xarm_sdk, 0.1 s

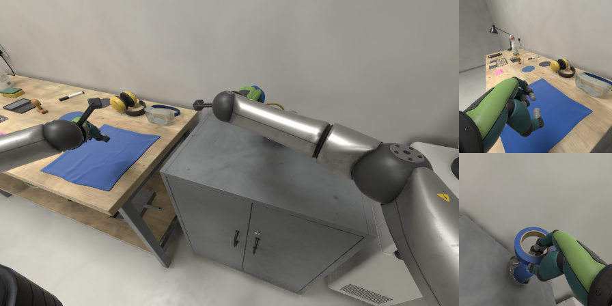R 692 161 208, 51 -16 -85, 86 8 50, 11, tips 14 31 124, 26 55 125, 8 59 126, -10 43 56, -22 42 51. L 458 611 154, 55 6 -84, -24 -94 -23, 9, tips 17 -30 106, 18 -64 108, 7 -43 74, -10 -40 66, -22 -39 60. Camera 127 28 556, 68 25 -69, 34 -94 0
right.set_servo_cartesian([691.7, 161.2, 208.5, 149.4, 10.4, 89.0])
right.set_gripper_position(99)
right.move_thumb(14.0, 31.1, 123.9)
right.move_index(25.5, 55.5, 124.9)
right.move_middle(8.0, 59.0, 125.6)
right.move_ring(-10.2, 42.9, 56.0)
right.move_little(-21.8, 41.6, 50.8)
left.set_servo_cartesian([457.9, 610.7, 154.1, -164.9, -30.0, -21.9])
left.set_gripper_position(75)
left.move_thumb(17.3, -30.3, 106.4)
left.move_index(18.0, -64.2, 108.0)
left.move_middle(6.5, -43.5, 74.1)
left.move_ring(-9.7, -40.2, 66.0)
left.move_little(-21.6, -39.2, 59.5)

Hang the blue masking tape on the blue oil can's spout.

right.set_servo_cartesian([704.6, 140.6, 195.4, 149.9, 10.6, 91.1])
right.set_gripper_position(0)
right.move_thumb(19.9, 60.1, 111.9)
right.move_index(20.6, 40.3, 118.4)
right.move_middle(5.8, 45.3, 118.9)
right.move_ring(-10.4, 43.2, 55.9)
right.move_little(-21.1, 40.8, 51.6)
left.set_servo_cartesian([457.9, 610.5, 154.1, -164.9, -30.0, -21.9])
left.set_gripper_position(76)
left.move_thumb(17.9, -29.8, 107.3)
left.move_index(17.2, -63.7, 107.1)
left.move_middle(6.5, -43.5, 73.5)
left.move_ring(-9.8, -40.2, 66.0)
left.move_little(-21.4, -39.1, 59.6)
